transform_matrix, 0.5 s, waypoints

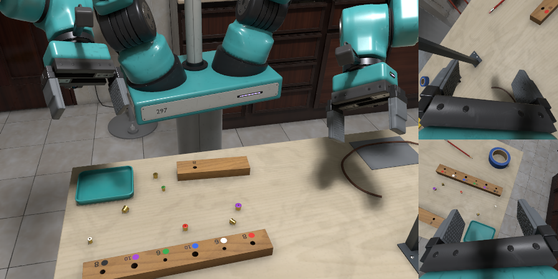R 541 -351 213, 79 6 -61, 29 -91 29, 94. L 688 76 159, 69 -34 -64, -71 -45 -54, 94. Camera 1087 -343 514, -77 27 -58, 34 94 -1
right matrix: 0.533 0.294 0.794 0.541 0.409 -0.911 0.062 -0.351 0.741 0.291 -0.605 0.213; gripper: 0.094
left matrix: 0.105 -0.713 0.693 0.688 -0.825 -0.451 -0.339 0.076 0.555 -0.536 -0.636 0.159; gripper: 0.094

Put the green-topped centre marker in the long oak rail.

right matrix: 0.346 0.775 0.528 0.530 0.608 -0.614 0.503 -0.263 0.715 0.147 -0.684 0.158
left matrix: 0.104 -0.713 0.693 0.688 -0.825 -0.451 -0.340 0.075 0.555 -0.537 -0.636 0.159
